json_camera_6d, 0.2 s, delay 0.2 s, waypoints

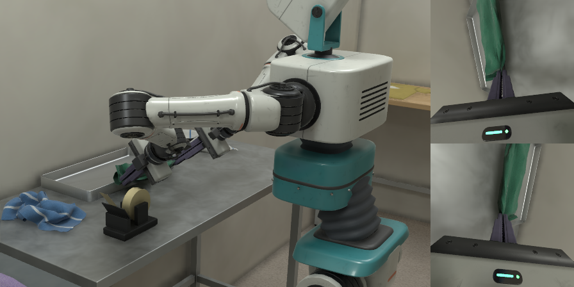R -117 50 1877, -74 51 44, -51 -85 12, 3. L -247 99 1691, -55 43 72, 50 85 -13, 3. Base. Camera 1446, 3 -96 -28
{"right": {"position": [-0.117, 0.050, 1.877], "rotation": [-0.433, 0.131, -0.892, -0.509, -0.852, 0.122], "gripper": 0.003}, "left": {"position": [-0.247, 0.099, 1.691], "rotation": [0.668, -0.291, 0.685, 0.505, 0.854, -0.129], "gripper": 0.003}, "base": [0.000, 0.000, 0.000]}

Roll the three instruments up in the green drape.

{"right": {"position": [-0.112, 0.064, 1.877], "rotation": [-0.432, 0.127, -0.893, -0.496, -0.861, 0.118], "gripper": 0.000}, "left": {"position": [-0.242, 0.115, 1.696], "rotation": [0.666, -0.289, 0.688, 0.497, 0.859, -0.121], "gripper": 0.006}, "base": [0.000, 0.000, 0.000]}
